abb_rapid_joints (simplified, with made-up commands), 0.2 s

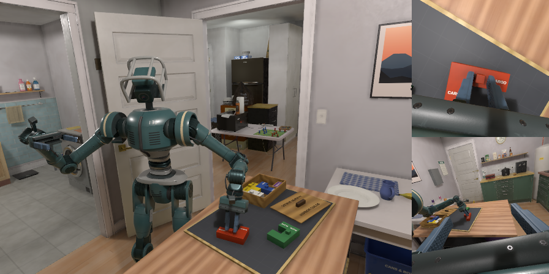R joints 36 42 1 107 -59 76 -40, 442 -192 428, 17 98 -7, 98 -17 3, 110. L joints -22 48 28 110 -122 84 -15, 352 481 59, 31 -7 -95, -21 -98 1, 26. Torso joints 494. Base. Camera 1216 635 685, -93 -26 -26, -26 97 -5
T_ROB_R: MoveAbsJ [36.3,42.5,0.9,106.9,-59.1,76.1,-39.7], v10, fine, tool0;
T_ROB_R: g_MoveTo 110.0;
T_ROB_L: MoveAbsJ [-21.7,48.0,28.1,109.5,-121.7,84.1,-14.8], v10, fine, tool0;
T_ROB_L: g_MoveTo 25.5;
Set_torso [493.6];
Set_base [0.0,0.0,0.0];

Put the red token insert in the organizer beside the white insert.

T_ROB_L: MoveAbsJ [-21.7,47.9,27.9,109.3,-121.9,83.7,-14.9], v20, fine, tool0;
Set_base [0.0,-0.1,0.0];
